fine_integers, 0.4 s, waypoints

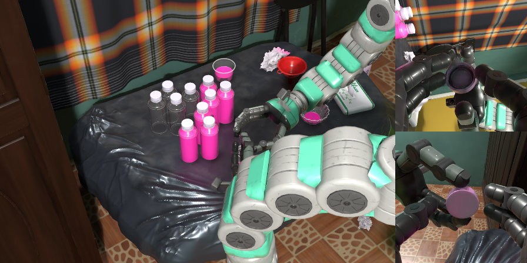R 695 109 266, 17 98 -13, 98 -17 8, 48, tips 0 -33 145, 12 32 147, -12 32 146. L 696 129 266, 70 -71 13, -21 -3 98, 26, tips 0 23 146, 12 -18 146, -12 -23 147. Camera 177 814 1240, 47 -48 -74, -74 -67 -3
69455,10868,26599,-14107,-12752,-13155,4801,0,-3327,14541,1152,3182,14673,-1152,3186,14637,69646,12866,26578,14159,4436,7774,2586,0,2255,14565,1152,-1814,14558,-1151,-2269,14672

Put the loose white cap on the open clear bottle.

69505,10903,26615,-14115,-12752,-13167,3806,0,-2827,14541,1151,2682,14673,-1151,2686,14637,69645,12867,26578,14158,4433,7774,1079,0,1888,14453,1151,-1827,14553,-1151,-1721,14516
